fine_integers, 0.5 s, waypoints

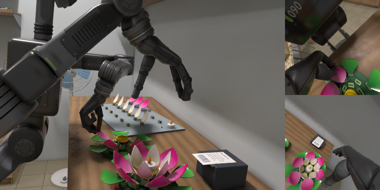R 329 -462 302, 0 0 -100, 100 0 0, 96, tips 15 -12 123, 21 106 124, 4 106 125, -13 107 122, -28 104 102. L 214 -105 90, 28 -5 -96, 95 -10 28, 0, tips 15 -39 124, 24 -52 126, 7 -52 125, -10 -42 56, -22 -42 51. Base. Camera 129 -1041 425, 26 94 -21, 97 -25 6
32874,-46237,30223,-22200,-22200,20,9600,1496,-1206,12306,2111,10566,12424,395,10633,12532,-1254,10669,12162,-2815,10436,10223,21350,-10480,8976,21653,19351,2541,0,1504,-3926,12438,2379,-5160,12606,651,-5227,12530,-1040,-4220,5595,-2197,-4165,5097,0,0,0

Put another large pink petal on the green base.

32903,-46201,30229,-22204,-22207,32,9600,1492,-1200,12307,2112,10562,12425,393,10631,12533,-1256,10666,12164,-2816,10434,10224,21289,-10481,8163,21604,19364,2549,32,1673,-4904,12133,2232,-4744,12336,606,-4794,12329,-1061,-4241,5576,-2154,-4166,5086,-1,0,-1
